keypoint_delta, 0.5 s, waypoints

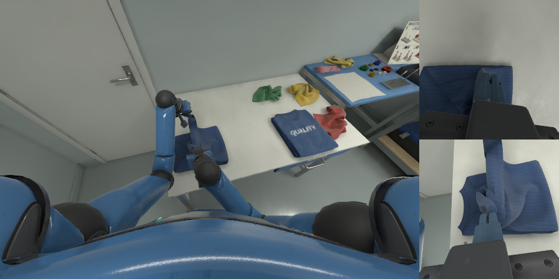R -61 561 292, -25 70 67, 95 5 31, 2. L -116 559 521, 23 85 47, 94 -31 10, 3. Base. Head 0 57. Camera 1572, 0 84 54, 100 0 0

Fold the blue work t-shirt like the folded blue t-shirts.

R491521506500509490509510492 L485524505512499492504504491 B500500500 E501500
